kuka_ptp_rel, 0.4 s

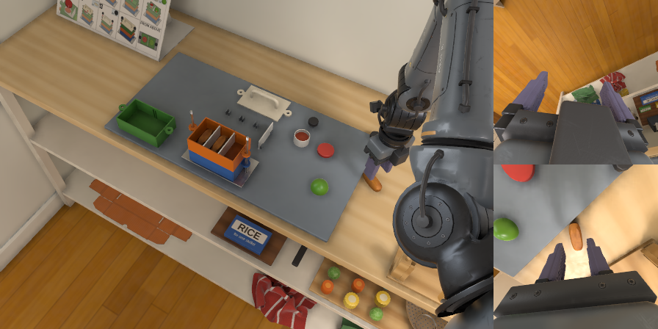R joints 36 132 -139 118 4 6 -39, -151 -557 914, 0 1 -100, -99 -15 0, 38. L joints 20 -6 -56 93 37 -113 21, 384 -75 891, 0 0 -100, 0 -100 0, 94. Torso joints 477. Base. Camera 361 -93 1794, -20 -53 -82, -95 32 2

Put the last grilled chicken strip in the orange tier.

R: PTP_REL {A1 0.46, A2 -0.28, A3 -0.66, A4 -0.20, A5 0.30, A6 -0.20, A7 -0.42}
L: PTP_REL {A1 -0.01, A2 0.04, A3 -0.03, A4 0.07, A5 0.01, A6 -0.04, A7 0.02}
